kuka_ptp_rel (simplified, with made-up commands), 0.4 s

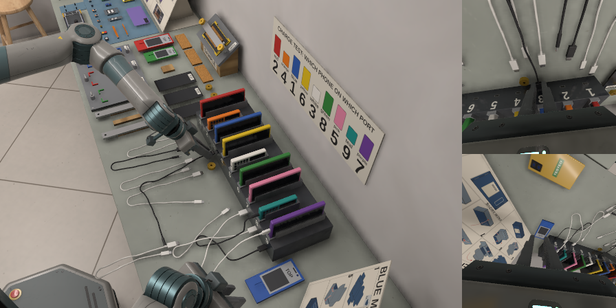R joints 97 81 -99 118 -103 58 -155, 592 -452 210, 51 14 -85, -26 96 0, 25. L joints 80 26 -103 94 -134 66 -97, 737 106 38, 53 0 -85, -1 100 0, 15. Torso joints 742. Base. Camera 435 -801 1122, 26 60 -75, 92 -40 0

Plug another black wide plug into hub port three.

R: PTP_REL {A1 -0.06, A2 -0.18, A3 -0.04, A4 -0.25, A5 0.06, A6 -0.06, A7 -0.08}
L: PTP_REL {A1 0.04, A2 -0.72, A3 0.18, A4 -2.63, A5 0.98, A6 -1.19, A7 -1.72}
L: GRIP(0.0)
